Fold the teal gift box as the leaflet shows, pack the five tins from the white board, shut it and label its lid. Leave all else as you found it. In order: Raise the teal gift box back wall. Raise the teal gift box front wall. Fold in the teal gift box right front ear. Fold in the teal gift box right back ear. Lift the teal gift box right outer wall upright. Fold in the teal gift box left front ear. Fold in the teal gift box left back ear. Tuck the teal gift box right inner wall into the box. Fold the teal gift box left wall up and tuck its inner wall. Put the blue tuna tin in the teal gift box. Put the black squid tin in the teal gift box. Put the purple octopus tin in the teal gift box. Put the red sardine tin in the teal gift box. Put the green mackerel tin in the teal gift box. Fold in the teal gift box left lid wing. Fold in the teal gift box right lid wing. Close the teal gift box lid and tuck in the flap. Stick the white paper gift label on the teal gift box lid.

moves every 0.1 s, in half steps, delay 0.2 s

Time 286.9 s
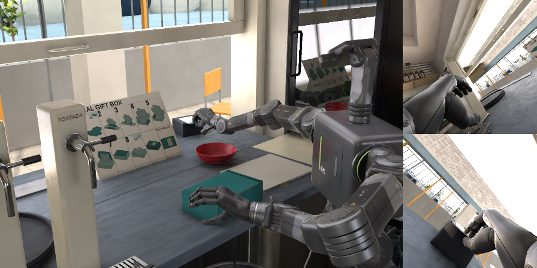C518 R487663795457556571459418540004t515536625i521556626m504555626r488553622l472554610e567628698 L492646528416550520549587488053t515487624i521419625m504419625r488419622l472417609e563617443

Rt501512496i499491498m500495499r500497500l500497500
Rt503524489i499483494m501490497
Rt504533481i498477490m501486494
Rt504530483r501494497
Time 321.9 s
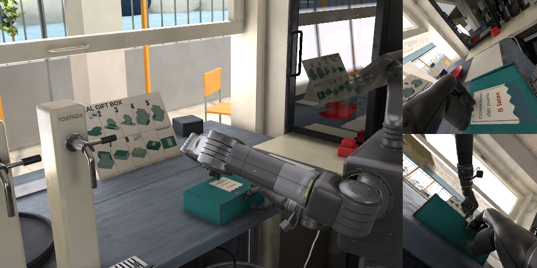C518 R534671592442555561456417534019t515530625i521563626m504563625r487564621l473566610e625681612 L508661621510596526463528411000t521457580i518455624m506457575r490460566l478462560e507600515

L545510471499502499500i498494502
L546510464
Rm501501500 L543510461i499498500
L543508461i499500500
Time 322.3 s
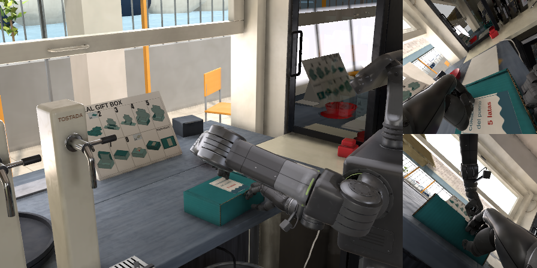C518 R534671592442555561456417534018t515530625i521563626m504563625r487564621l473566610e625681612 L516661617511596526463528412000t521456580i516447626m506457575r490460566l478462560e506595512

L542508460i500505499
L543508461i501508498
L540506461
L537506464i501508498
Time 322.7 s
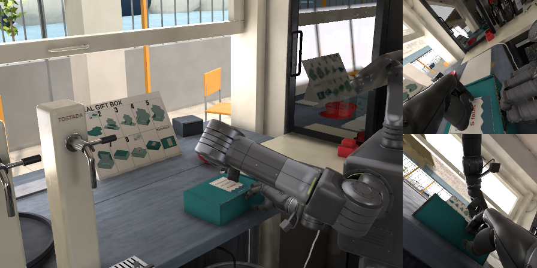C518 R534671592442555561456417534019t515530625i521563626m505564625r487564621l473566610e625681612 L524661610511596526463528412000t521456580i516445627m506457575r490460566l478462560e505591507

L531506471
Rm499501501 L519508480i501506498
L511508488i501506498
Rm499500500 Li501506498
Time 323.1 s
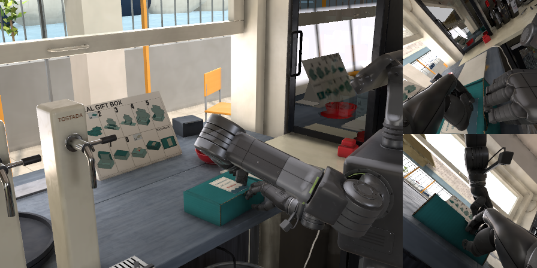C518 R534671592442555561456417534019t515530625i521563626m504564625r487564621l473566610e625681612 L529662605511596526463528412000t521456580i517449626m506457575r490460566l478462560e505587504

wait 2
R503494497t500496500i500505500m500505500r500505500l500505500 L504492496i501506498
R506490494t500490500i500511500m501512500r500510500l500510500 L501476493i501507498
R508486491t500485500i500516500m501517500r500511500l500513500e493496502 L490454485
R510482490t500482500i500521500m501516500r500513501l500515500 L477440469i500499500
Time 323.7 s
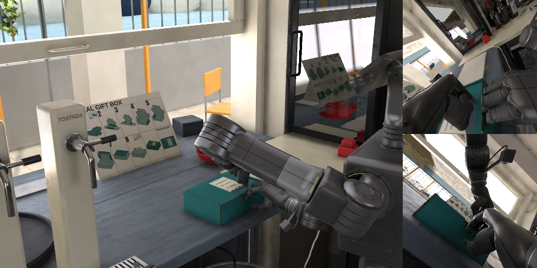C518 R534671592442555561456417534022t515528625i521565626m503566625r487567621l473568610e625681612 L529661605511596526463528411000t521456580i517454624m506457575r490460566l478462560e505586503

R507466493t500482499i501526498m500521499r500515501l500518498 L464434457501496501500
R506446497t500482499i501529497m500523499r500517501l500518496 L452436449503494500500
R506430500t500482500i500521499m500519500r500518499l500516494 L439448439504486498500
R507424507t500483499m500514501r500517499l499513494e469480512 L431460431504478499500i499496501
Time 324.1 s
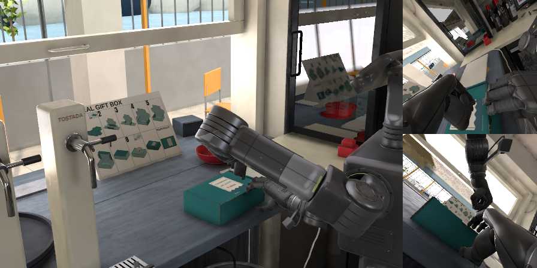C518 R535666591442555561456417534067t515507625i521591625m504588625r487584622l472589609e622680612 L524650599510596526464528411000t521456580i518455623m506457575r490460566l478462560e505579493

R509422525i500502501e479470527 L426470427507470498500
R512426548r500508500e499462541 L424474427508466500500i500498501
R517436577r500505500e532456556 L422478425508464500500
R520448597e559448565 L422478425508464500500
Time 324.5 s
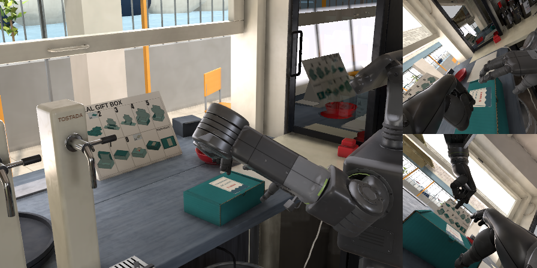C518 R536652594442555561456417534096t515489623i521607624m504606626r487603622l471604602e619675617 L510642586507595532479532408000t521456580i518454624m506457575r490460566l478462560e505575475

R526458608e582442568 L424480427508464500500i499498501
R528462607e590438562 L425480431508466500500
R526472589499498501500 L439484442506472500500
R523484566 L452486454506478500500i500499500e507506452
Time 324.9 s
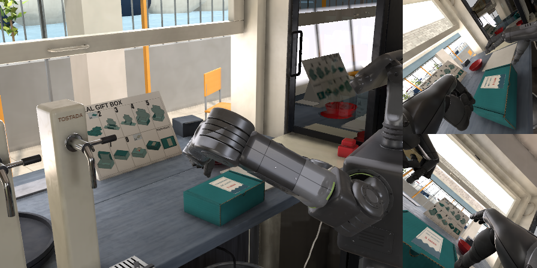C518 R540642613443555561456417534096t515488623i521606624m504606626r487607622l471605602e633664630 L494639572498592538502538408000t521456580i517453624m506457575r490460566l478462560e507573459

R521492553497496503500 L461488463503482500500e502516458
R518492553 L464488465503484500500e501520459
R526494572496496502500 L474492475503488500500i500498501e501512473
R533494593493496502500 Li500498501
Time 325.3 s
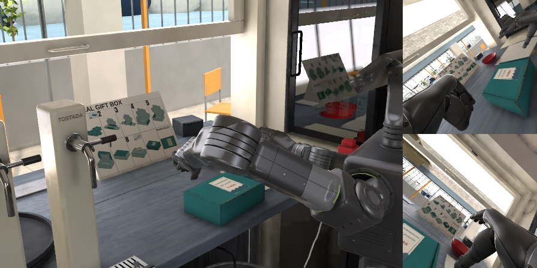C518 R544639626441555559456417534096t515488623i521606624m504606626r487607622l471605602e647656635 L484636563493591541515542410000t521456580i518454624m506457575r490460566l478462560e508575450

R540494611493494502500
R542496612493492504500
R531496577
R516496535
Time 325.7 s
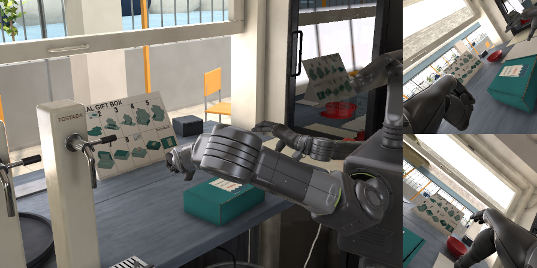C518 R550638645438557554456418536096t515488623i521606624m504606626r487607622l471605602e667641636 L481636560491590542519543412000t521456580i518453624m506457575r490460566l478462560e508576448

R500496503500500500500
R497498497
L497498497
hold
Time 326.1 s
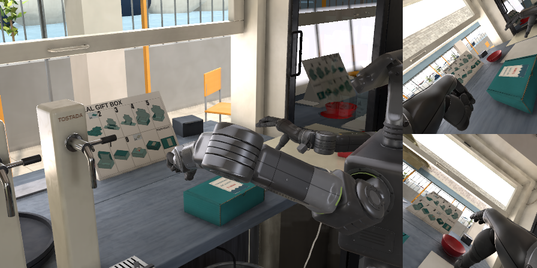C518 R553638652437557552456418536096t515488623i521606624m504606626r487607622l471605602e671637636 L482636561491590542519543412000t521456580i518453624m506457575r490460566l478462560e508576448

hold
Lt500500501i499498501
L501498499t500500513i498486504m500500508r500501503
Lt497514535i499468504m499492527r500503518l501502510
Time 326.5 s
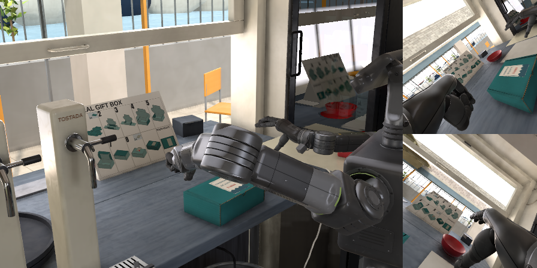C518 R553638652437557553456418536096t515488623i521606624m504606626r487607622l471605602e671637636 L481635561491591542519543411000t521456580i518453624m506457575r490460566l478462560e508576448

Lt495541542i502451501m498465546r498481546l500494533
Lt495553529i503455497m498443541r496448552l495464547
Lt497540511i503473497m499445523r497433535l494435532
Lt499522499i503485496m500470505r499450510l496444511
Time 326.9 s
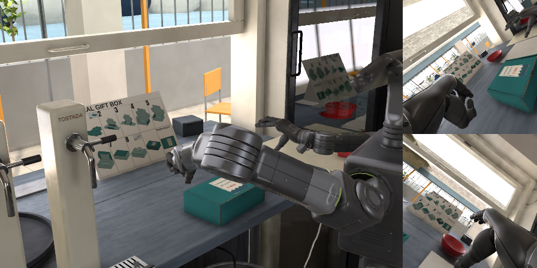C518 R552638652437557553456418536096t515488623i521606624m504606626r487607622l471605602e671638636 L481635561491590542519543412036t517479621i517417629m505439613r489456600l477463583e508576448

Lt500509498m500488499r501478499l497470495
Lr501493498l499488494
Lm500497500l499494497
Ll499494497
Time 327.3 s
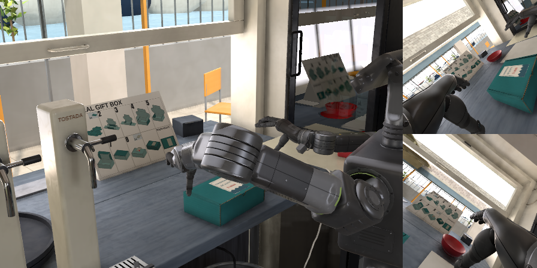C518 R553638652437557553456418536096t515488623i521606624m504606626r487607622l471605602e671638636 L481635561491590542519543412096t515511623i521395624m504396625r487395622l473402605e508576448

Lr500499500
hold
hold
hold
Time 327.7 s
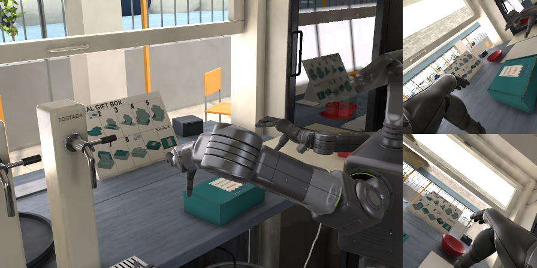C518 R552638652437557553456418536096t515488623i521606624m504606626r487607622l471605602e671638636 L481635561491590542519543412096t515512623i521394624m504394626r488393621l472396602e508576448

hold
hold
hold
hold
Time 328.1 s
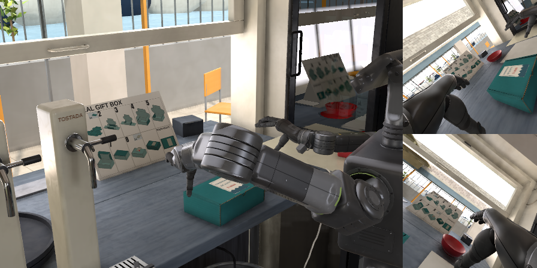C518 R552638652437557553456418536096t515488623i521606624m504606626r487607622l471605602e671638636 L481635561491590542519543412096t515512623i521394624m504394626r488393621l472396602e508576448

hold
hold
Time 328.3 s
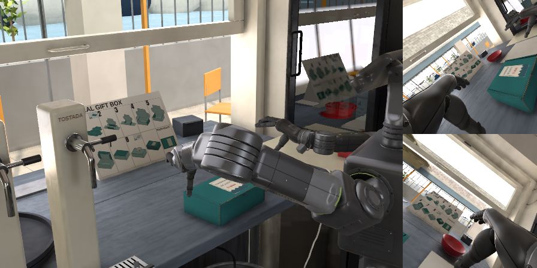C518 R552638652437557553456418536096t515488623i521606624m504606626r487607622l471605602e671638636 L481635561491590542519543412096t515512623i521394624m504394626r488393621l472396602e508576448

hold
hold
hold
hold
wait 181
done
